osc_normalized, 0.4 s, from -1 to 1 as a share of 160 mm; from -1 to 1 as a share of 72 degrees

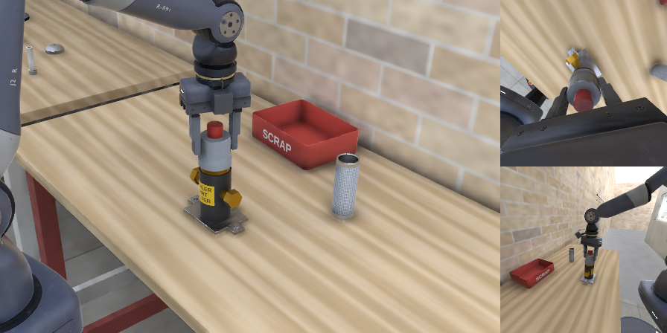R 470 -110 998, 0 2 -100, 83 -56 -1, 56. Base. Camera -315 -719 1509, 72 49 -49, 57 -82 2

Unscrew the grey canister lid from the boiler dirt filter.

[-0.003, 0.002, 0.004, -0.009, -0.009, 0.714, 0.16, 0.000, 0.000, 0.000]
